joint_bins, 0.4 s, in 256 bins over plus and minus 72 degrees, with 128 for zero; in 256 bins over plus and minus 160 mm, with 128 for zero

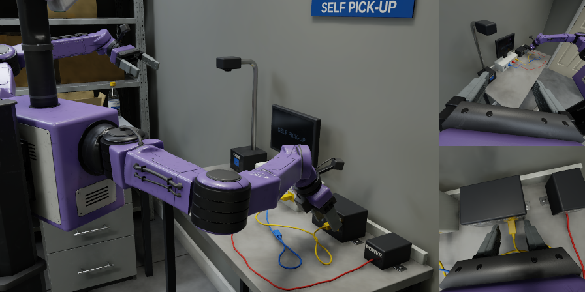R joints 93 108 80 117 -97 -69 -116, 445 -557 59, 49 -25 -84, -47 -88 -1, 50. L joints 139 53 52 85 19 -77 124, 545 162 377, 10 -91 -39, -99 -6 -10, 94. Torso joints 661. Camera -506 -898 563, 78 55 -30, 58 -81 0

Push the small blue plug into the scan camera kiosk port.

130 133 135 136 140 117 123 135 128 128 128 128 128 128 128 255 128
